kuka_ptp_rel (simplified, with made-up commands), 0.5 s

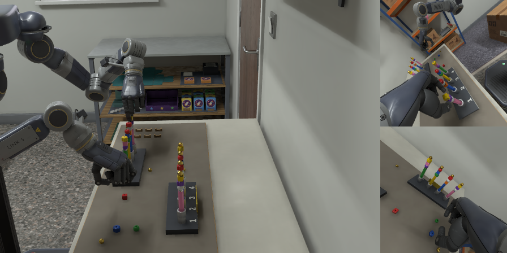R joints -91 -53 99 120 47 -79 19, 423 -318 890, 0 0 -100, 100 1 0, 14, tips 17 26 106, 17 68 108, 7 44 74, -10 40 66, -21 39 59. L joints 37 50 -53 102 78 -100 -40, 413 85 926, 0 0 -100, 0 100 0, 14, tips 15 -27 124, 15 -68 126, 6 -43 71, -10 -40 66, -21 -38 59. Torso joints 529. Base. Camera 631 -1271 1462, -1 92 -39, 100 0 -3

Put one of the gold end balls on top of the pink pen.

L: PTP_REL {A1 -1.62, A2 3.52, A3 2.65, A4 0.11, A5 2.82, A6 -1.78, A7 3.08}
L: SET_middle({middle_x 0.1, middle_y 0.2, middle_z 1.5})
